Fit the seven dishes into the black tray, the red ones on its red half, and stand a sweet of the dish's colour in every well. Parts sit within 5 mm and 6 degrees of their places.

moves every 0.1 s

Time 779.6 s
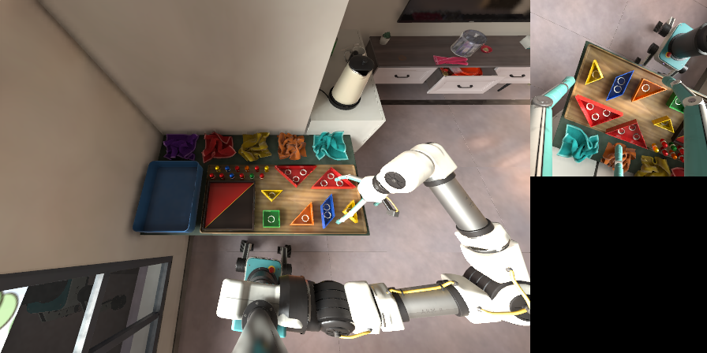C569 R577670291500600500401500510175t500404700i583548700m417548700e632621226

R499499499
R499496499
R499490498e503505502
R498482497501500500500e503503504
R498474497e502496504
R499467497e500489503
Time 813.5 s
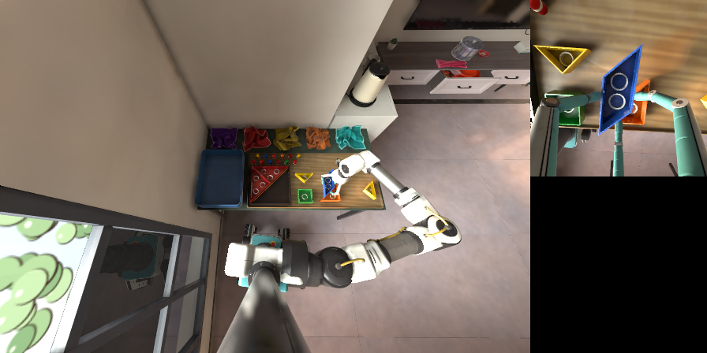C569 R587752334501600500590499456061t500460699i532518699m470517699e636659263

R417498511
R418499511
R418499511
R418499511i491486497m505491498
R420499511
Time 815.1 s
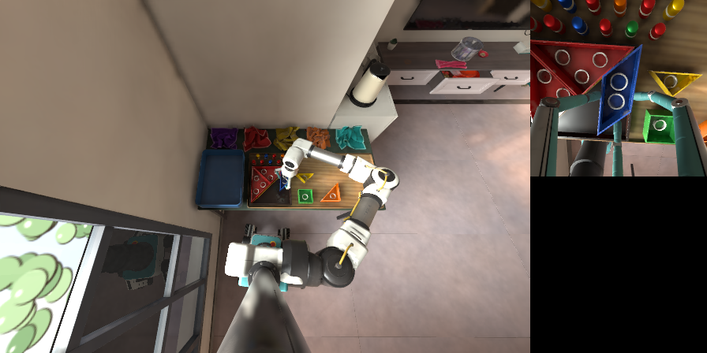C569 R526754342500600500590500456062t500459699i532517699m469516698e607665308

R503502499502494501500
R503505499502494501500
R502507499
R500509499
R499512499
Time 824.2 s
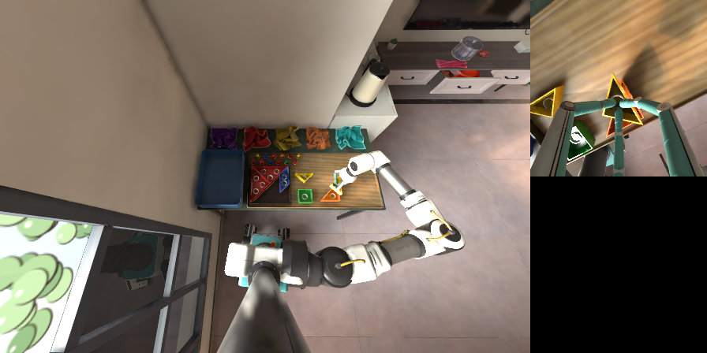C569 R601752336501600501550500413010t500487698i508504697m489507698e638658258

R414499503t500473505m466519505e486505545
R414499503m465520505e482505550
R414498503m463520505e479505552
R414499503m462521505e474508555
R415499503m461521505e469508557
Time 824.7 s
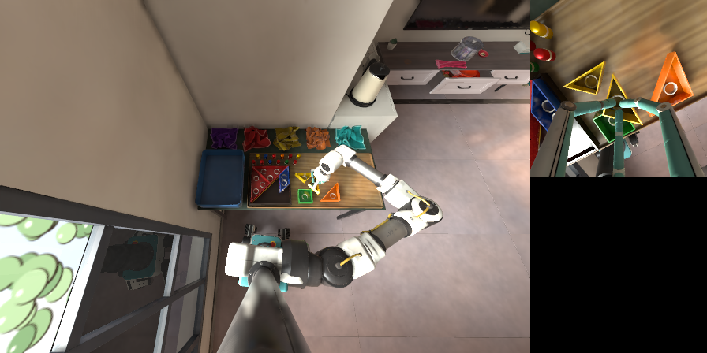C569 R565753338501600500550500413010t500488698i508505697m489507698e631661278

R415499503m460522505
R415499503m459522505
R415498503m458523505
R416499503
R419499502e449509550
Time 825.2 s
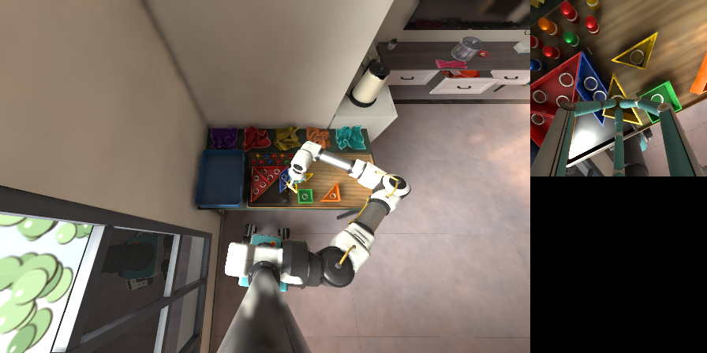C569 R533753339501600500550500413010t500488698i508505697m489507699e614665301

R428500502m457523505e451507543
R438501502500500501500
R454501501
R467501500i544528506
R481500500m457522505
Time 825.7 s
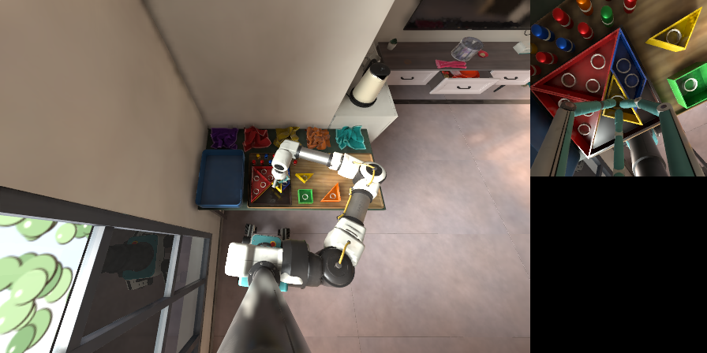C569 R513753339500600500550500414010t500488698i508505697m489507699e598667314

hold
hold
R498499499
hold
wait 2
R500499500498499500500i544527506
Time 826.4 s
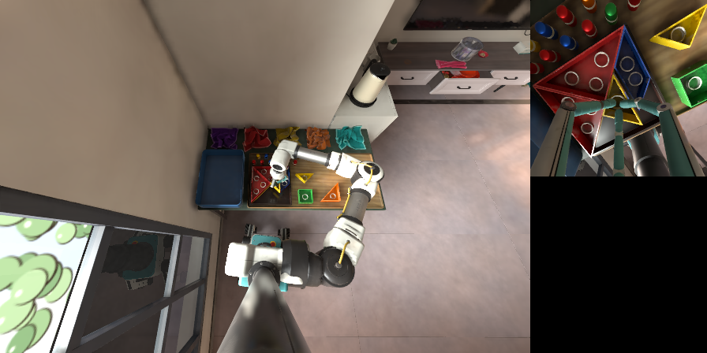C569 R512754339500600500550500413010t500488698i508505697m489507699e596667315

R500500500497498500500
R500503500
R500506500i545527506m457521505
R499509500
R499512500
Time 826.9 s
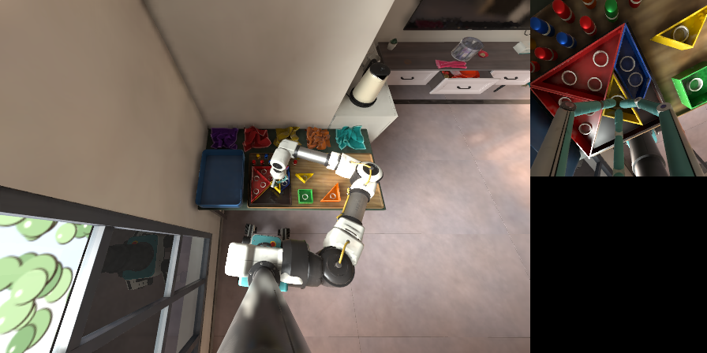C569 R512756339500600497552498414010t500488698i508505697m489507699e596669315

R500515501
R501518503
R501517504
R501516503
R500512502
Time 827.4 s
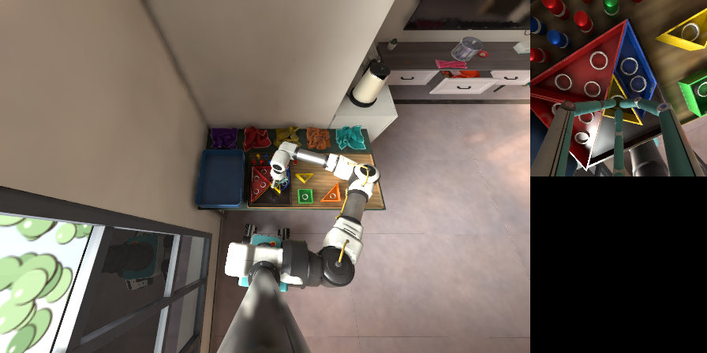C569 R512763341500600497552498414010t500488698i508505697m489507699e595672315

R500509500t500489504i521512506m480509505
R500505500t500499502i506503504m496501503
R499503500t500502501i502501502m500499501
Rt500499500i503501501m500499500
Rt500515494i485490493m519488491
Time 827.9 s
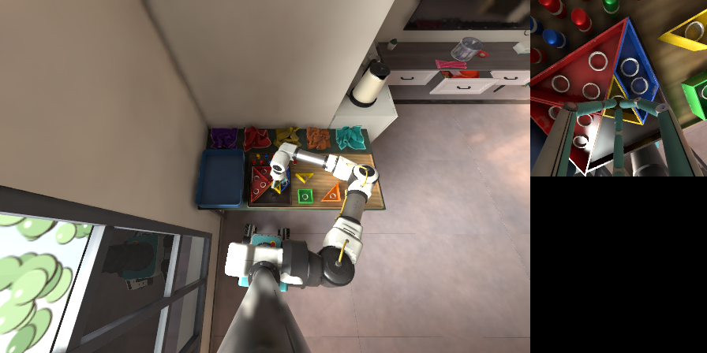C569 R513764341500600497552498414008t500489699i507505698m489506699e595673315

Rt500527488i470481483m534481482
R499500499t500530486i466479480m536479479
Rt500523489i471483483m529484483
Rt500495503i505503503m496503503
R499498499t500501500i496497499m505498499
R499490499t500509497i485491494m515492494
R500483499t500498501i503502501m498502501
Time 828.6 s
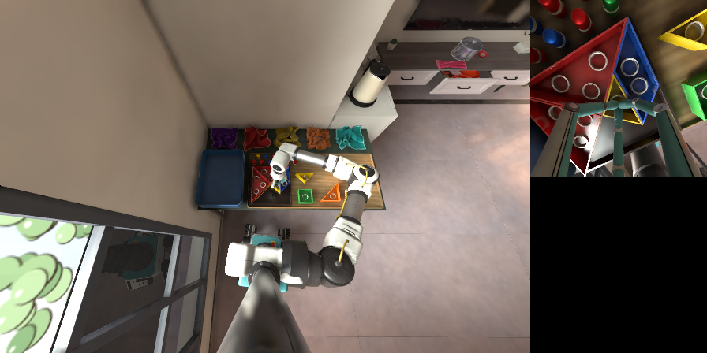C569 R513764341500600497552498414000t500494698i504502698m495502698e595673315

R503479498
R504483497500499500500t500497502
Ri502501501
hold
hold
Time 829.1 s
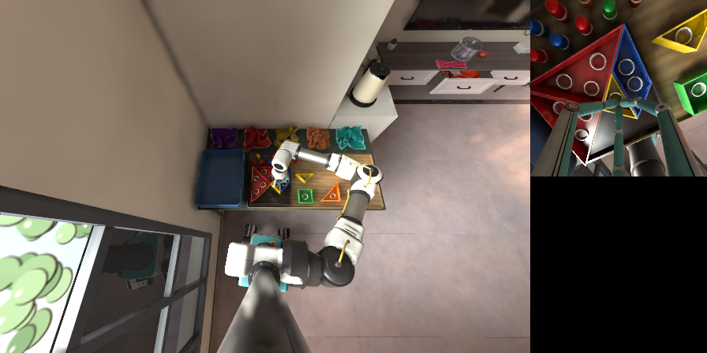C569 R514759340500600497552498415006t500491700i508505699m493505699e597671315

Rm499500500
R503499498t500494500i505503500m494503500
R508499496500499500500t500488500i510506500m489506500
R518500491501497500500t500484500i514508500m486508500
R529500486501495500500t500487500i512507500m488507500
R544500479501492500500
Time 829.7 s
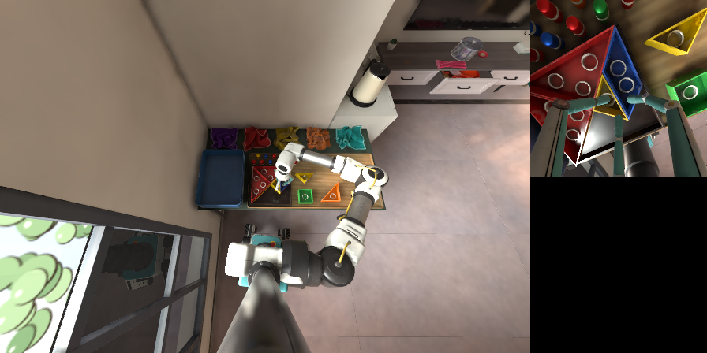C569 R520759338500600498555499417040t500473700i523513700m477513699e601670311

R558501474501490500500
R568501470501489500500
R572501468501489500500
R567500469501489499500e551487439
R559500473501490499500e541487444
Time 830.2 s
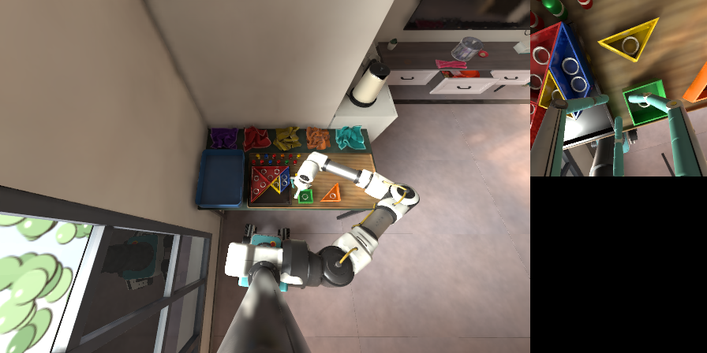C569 R545760327500600500567500425044t500472700i524514700m475514699e621667292

R544500479501492499500
R530499485
R517499491500497499500
hold
hold
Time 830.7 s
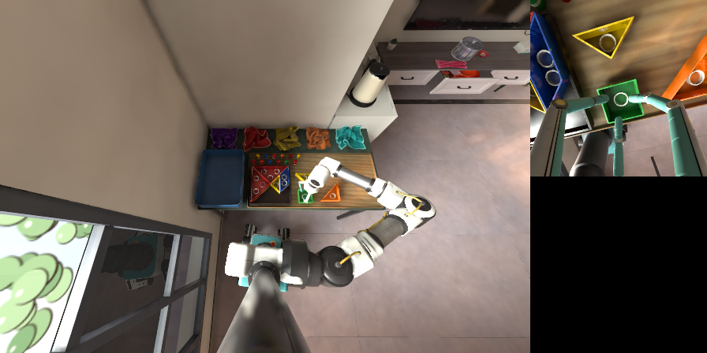C569 R555760323500600500571500430044t500472700i524514700m475514699e629664280

hold
hold
R499504499
R500510499499500500500
R500517499
R500520499
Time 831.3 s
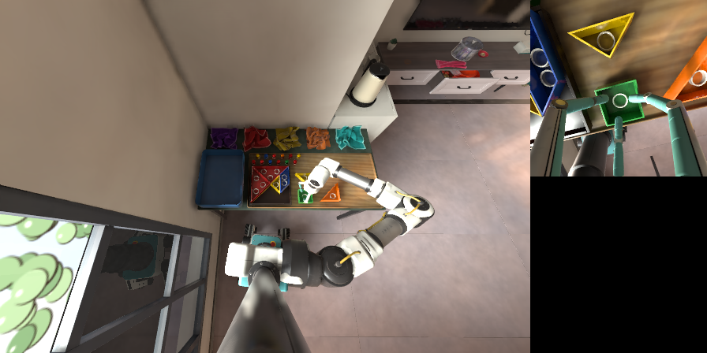C569 R556764323500600499571499430044t500472700i524514700m475514699e629665281

R499517499
R499512499
hold
Rt500497500i502501500m498501500
Rt500492500i507504500m493504500
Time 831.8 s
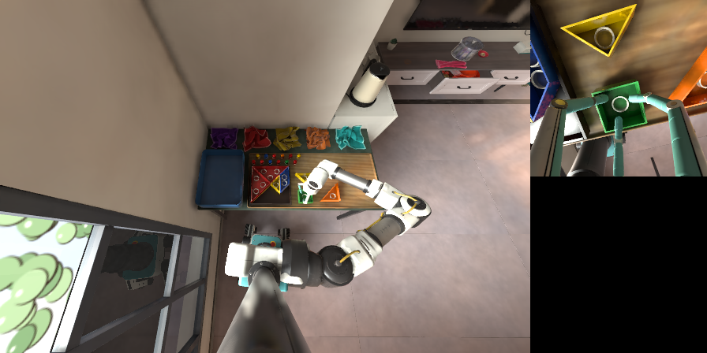C569 R556768323500600499571499430046t500470700i525514699m475515699e628667281

R499498499t500491500i508505500m492505500
Ri509505500m492504500
Rt500495500i508504500m493504501
R499497499i508505500m493504501
R499496499t500494500i508505501m493505501
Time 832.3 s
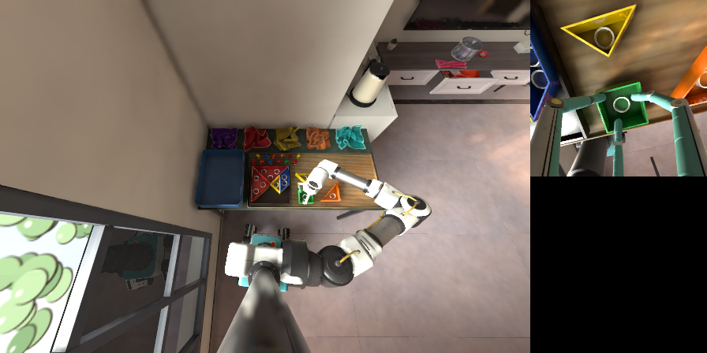C569 R556767323501600499571499430055t500466699i530516698m471516699e628667281

R499493499t500493500i508506501m492506501
R499488500t500492500i508506501m492506501
R498481500t500491501i508506501m492506501
R498474500t500490501i509507501m491506501
R495469499500502500500t500489501m491507501
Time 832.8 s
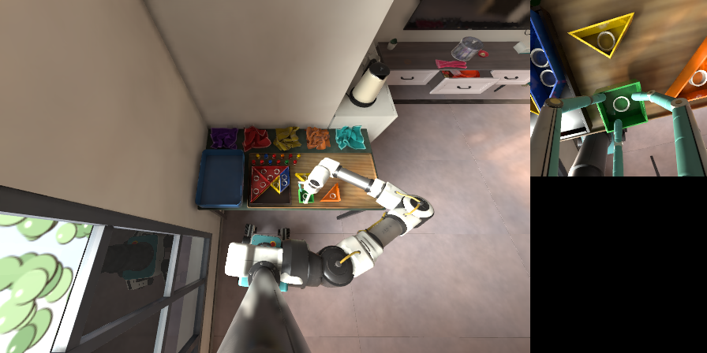C569 R556761323500600499571499430056t500466699i531517699m470517699e629665280

R491468499500504500500i509508501m490507501
R481472500500508500500t500488502i510509502m490508502e496491510
R470478502500512500500t500487502e489494521
R455486502500518500500t500486502i511509502m489509502e479500535
R443492504500523500500t500486501i511510501m489510501e469506545
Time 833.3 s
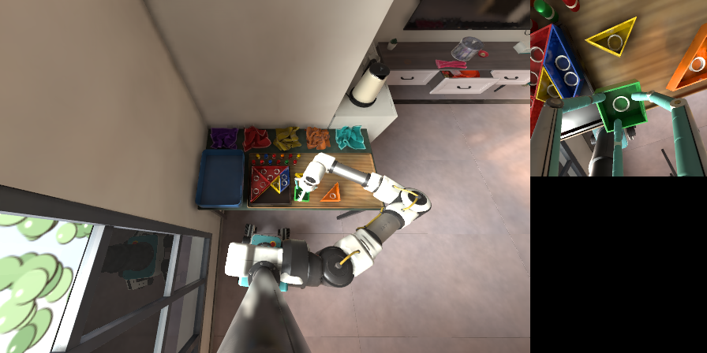C569 R546753324500600499560500420056t500466699i531516699m469516699e626663286

R431496504500528500500t500485501i512511501m488511501e458511554
R424498505500532500500
R422499504500533500500t500484501i513512502m487512501
R423499504500533500500t500483501
R431500502500529500500i514513502m486513501
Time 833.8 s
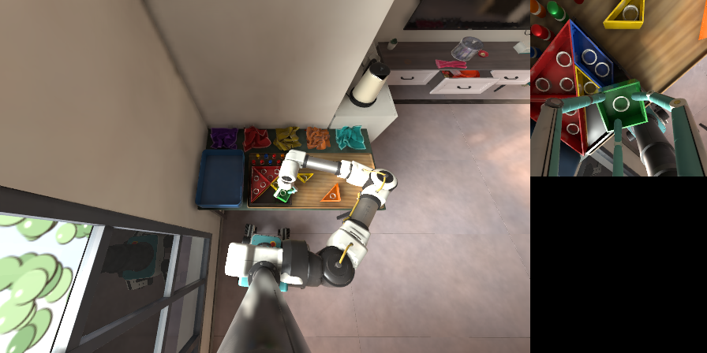C569 R518753325500600499523499403056t500466699i531516700m469516699e607668308

R440501502500525500500t500482501
R455501501500519500500t500481501i514514501m486514501
R468501501500514500500t500480501i515515501m485514501
R481500500m485515501
Rt500479501i516516501m484516501
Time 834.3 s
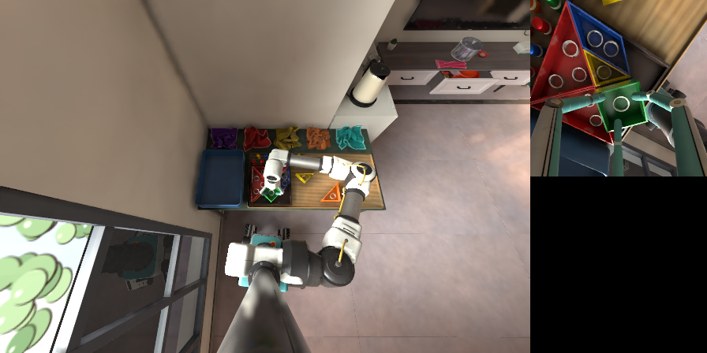C569 R504753326500600499501499400056t500466699i531516700m469516699e592672317

Rt500478501m484516500
Ri517517500m483517500
Rt500477501
Ri517518500m482518501
Ri518518501
R500501501498500500500t500476501i518519501m482519501
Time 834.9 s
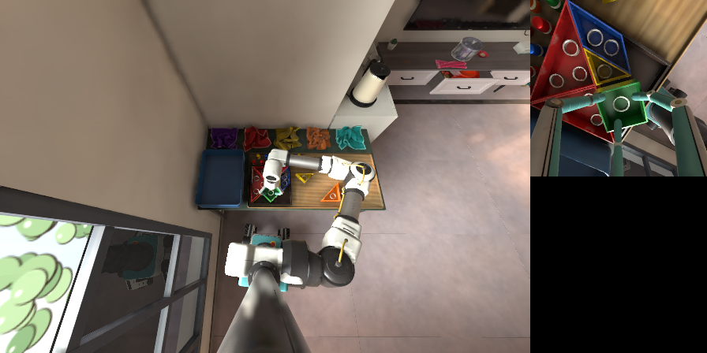C569 R503753326500600499500499400056t500466699i531516699m469516699e591672317

R500503503495500500500i519519501m481519501
R499506503m481520501
R499508502i520520501m480520501
R499510500m480521501
R499512500t500475501i520521500m479521501
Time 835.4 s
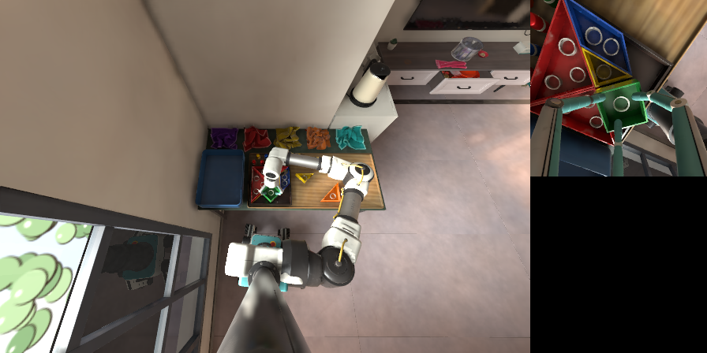C569 R504756327500600495500495400056t500466699i531517699m469517699e591674317

R499515501i521521500m479522501e499504499
R499517502500500499500i521522500
R499517502i522522500m478522500
R500516501m477523500
R500512500i523522500
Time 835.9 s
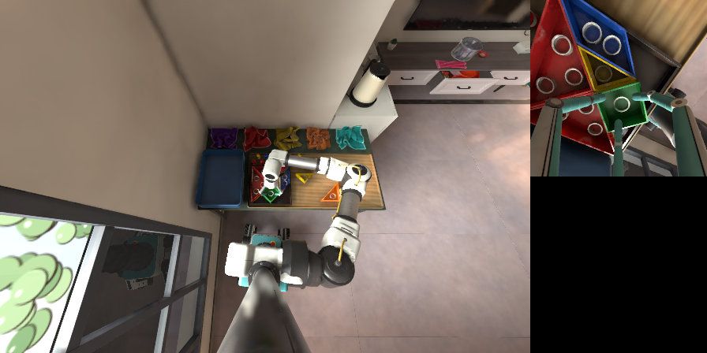C569 R504762327501600494500494400056t500467699i531517699m469517699e590676317

R500509500t500491502i509510502m491511502
R499506500t500501501i499501501m500501501
Rt500503501i497499501m503499501
R499501499t500503500i496497500m504497500
R499500499i495496500m505496500
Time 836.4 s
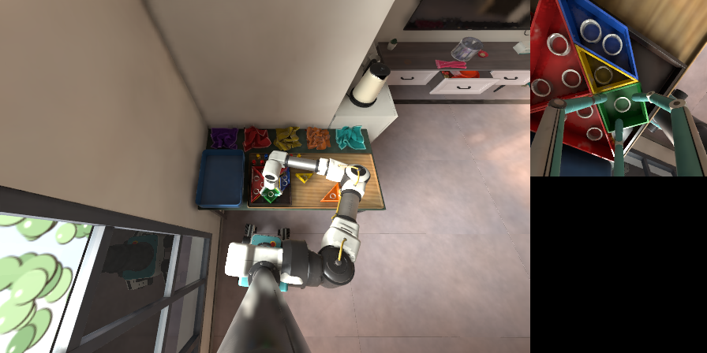C569 R504765328501600494500494400052t500470700i529517700m472517700e589678317

Rt500508498i491494498m509494498
Rt500522494i474485491m526485491
Rt500499500i500499500m500499500
Ri507504502m493504502
hold
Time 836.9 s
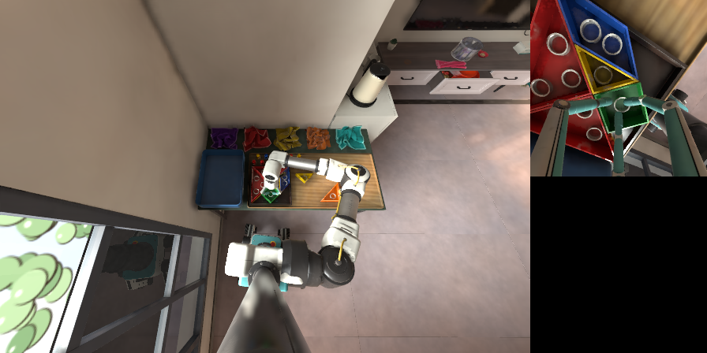C569 R504765328501600494500494400023t500480697i515508697m485508697e589678317

R499497499t500503501i497499501m503499501
R499489499t500511500i490494500m510494500
R500480500t500511500i490494500m510494500
R502476501t500512500i491494500m509494500
R507478503t500505499i493496498m507496498
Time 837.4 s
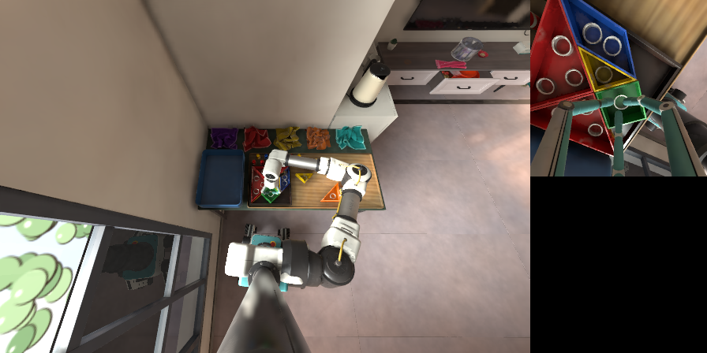C569 R504761328501600495500494400017t500485699i513507699m487507699e590676317

R515484506t500518493i477487490m523487490
R524490510t500502500i499499500m501499500
R536495516501500500500t500510497i489494496m511494496
R547498521t500496503i504503503m496503503
R557499525502500500500t500502500i495498499m505498499
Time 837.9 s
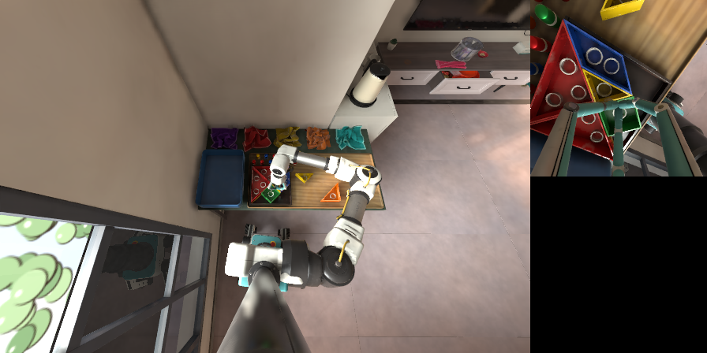C569 R514757333500600495500495400000t500493698i505502697m495502697e599672313

R563499528502500500500t500497502i504503502m496503502
R566499529502500500500t500498501
R567499530502500500500
R566500529502500500500e533490469
R563501528502500500500e529491471
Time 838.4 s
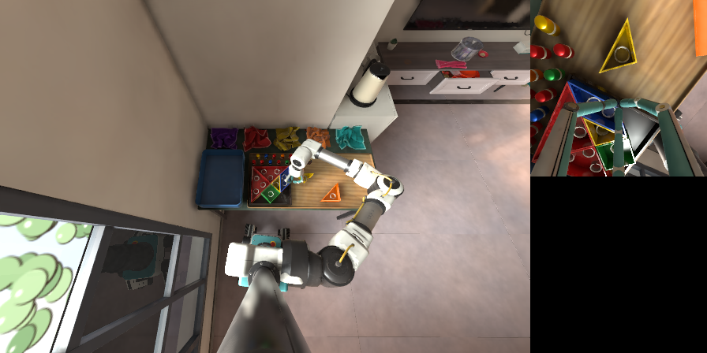C569 R539758344500600497500497400007t500490699i509505699m491505699e613669301

R556504525502500500500e523493476
R547506521502500500500
R535506515
R524505510
R513503505501500499500
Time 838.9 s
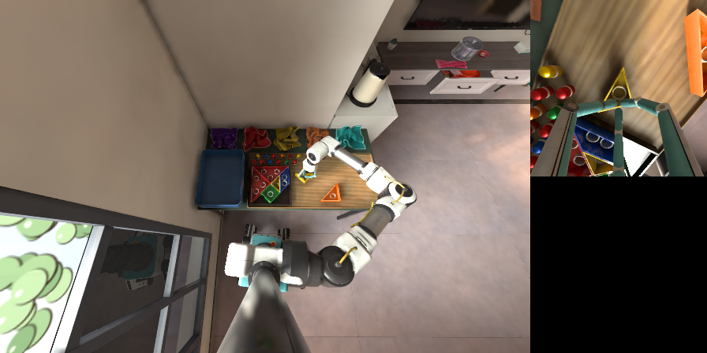C569 R556759353499600499500499400007t500490699i509505699m491505699e620667294

hold
R501500500
hold
hold
R499504499
R498510499
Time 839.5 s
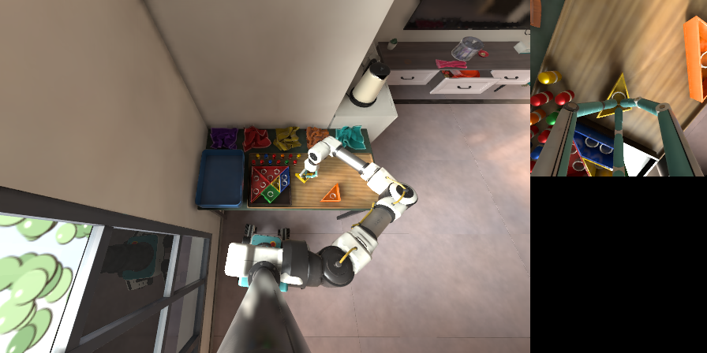C569 R558760353500600500500500400007t500490699i509505699m491505699e620667293

R498516499
R499518499
R499515499
R500511499
hold
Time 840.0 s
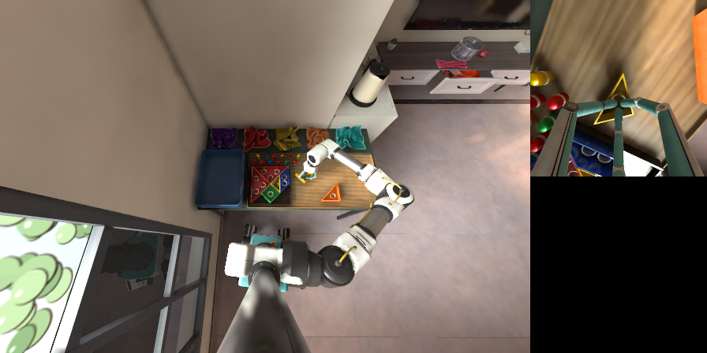C569 R558766353500600499500499400007t500490699i509505699m491505699e619670294

Rt500497500i503502500m497502500
Rt500490500i510506501m491505501
R499500499t500488500i511507501m489506501
R499498499t500487501i513508502m487507502
R499496500t500486502i514509503m487509502
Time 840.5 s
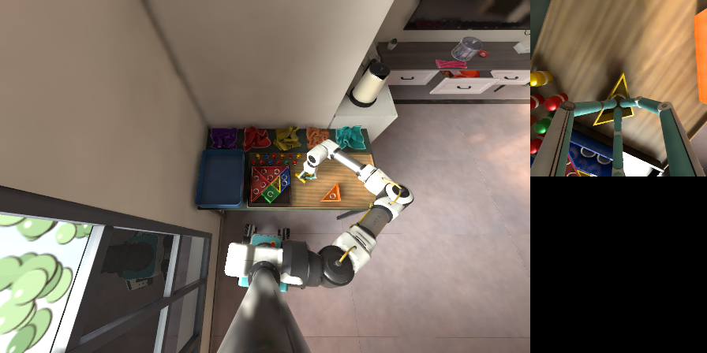C569 R558767353500600499500499400009t500489697i510504697m490504697e619670294

R499493500t500485503i514510503m486510503
R499489500501500500500t500484504i515511504m486512504
R499480499t500482504i516512505m485513505
R499474499t500481504i517514505m483514505
R497470498500497500500t500480505i518515506m482516506
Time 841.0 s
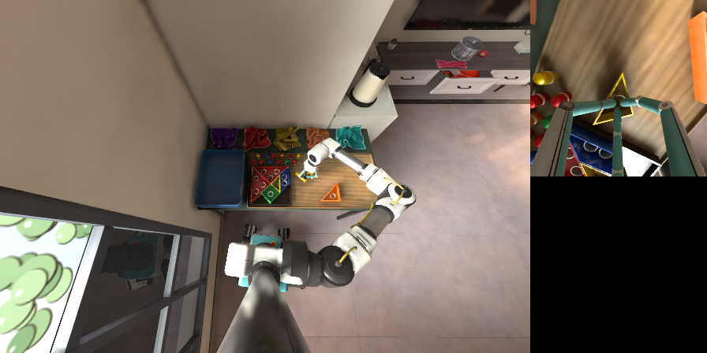C569 R558762353500600500500500400010t500488697i510504697m490503696e620668293

R494469497500493500500t500479505i519516506m481517506
R488472494500486500500t500477505i521517506m480518506
R481477490500478500500t500476505i522519506m479519506
R472485485500467500500t500474505i523520506m477521506
R465492481500457500500t500473506i524521507m476522507e491494512
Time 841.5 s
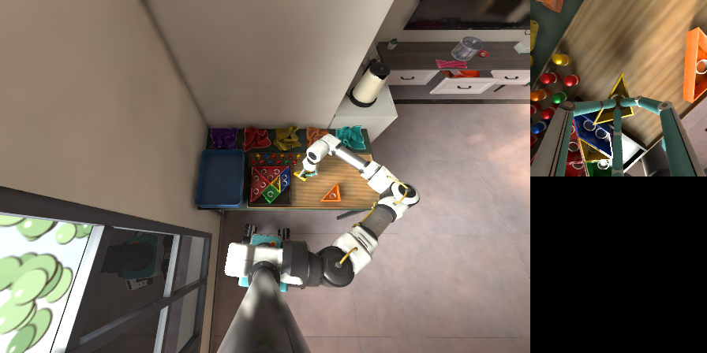C569 R553753351500600500521500402010t500488697i510504697m490503697e620665294

R458496477500448500500i526522507m475523507e488496515
R454498475500442500500i527523507m474524507
R451498474500438500500i528524506m472525506
R450499473500437500500t500472505i529525505m471526506
R450498473500437500500i530526505m470527505
